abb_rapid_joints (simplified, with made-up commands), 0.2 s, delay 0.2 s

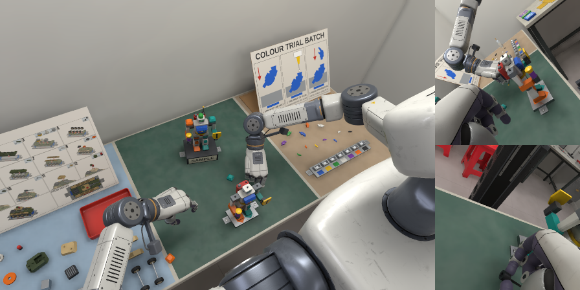R joints 67 26 -102 75 112 -77 -114, 431 -106 39, -2 0 -100, -92 40 2, 1, tips 18 36 106, 19 57 107, 6 45 62, -11 43 56, -22 42 51. L joints 7 61 -25 115 102 -59 -65, 383 203 153, 2 -26 -97, -9 96 -26, 25, tips 14 -19 124, 15 -75 125, 6 -43 74, -10 -40 66, -21 -39 59. Torso joints 804. Base. Camera 40 340 960, 51 -34 -79, -50 -87 5
T_ROB_R: MoveAbsJ [66.8,26.2,-101.9,75.3,112.0,-76.7,-114.5], v10, fine, tool0;
T_ROB_R: g_MoveTo 0.6;
T_ROB_R: Set_thumb [17.7,35.6,105.7];
T_ROB_R: Set_index [18.5,57.1,107.1];
T_ROB_R: Set_middle [6.4,45.1,62.4];
T_ROB_R: Set_ring [-10.5,43.2,55.5];
T_ROB_R: Set_little [-22.0,41.9,50.5];
T_ROB_L: MoveAbsJ [6.7,60.7,-24.6,114.9,102.1,-59.3,-64.6], v10, fine, tool0;
T_ROB_L: g_MoveTo 25.4;
T_ROB_L: Set_thumb [14.4,-18.7,124.1];
T_ROB_L: Set_index [14.8,-74.9,125.5];
T_ROB_L: Set_middle [6.2,-43.4,74.1];
T_ROB_L: Set_ring [-10.1,-40.4,66.3];
T_ROB_L: Set_little [-21.3,-39.1,59.3];
Set_torso [803.9];
Set_base [0.0,0.0,0.0];

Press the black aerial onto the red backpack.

T_ROB_R: MoveAbsJ [68.2,24.3,-105.9,75.1,108.7,-82.5,-126.4], v80, fine, tool0;
T_ROB_R: g_MoveTo 0.0;
T_ROB_R: Set_thumb [18.6,42.0,102.7];
T_ROB_R: Set_index [19.5,50.6,103.8];
T_ROB_R: Set_middle [6.4,44.3,63.0];
T_ROB_R: Set_ring [-10.8,43.5,55.3];
T_ROB_R: Set_little [-21.6,41.9,50.5];
T_ROB_L: MoveAbsJ [6.7,60.6,-24.6,114.8,102.1,-59.3,-64.8], v10, fine, tool0;
T_ROB_L: g_MoveTo 25.3;
T_ROB_L: Set_thumb [14.5,-18.8,124.1];
T_ROB_L: Set_index [14.6,-74.6,125.5];
T_ROB_L: Set_middle [6.4,-43.7,73.8];
T_ROB_L: Set_ring [-10.2,-40.6,66.0];
T_ROB_L: Set_little [-21.0,-39.2,59.5];
Set_base [-0.1,0.1,0.0];
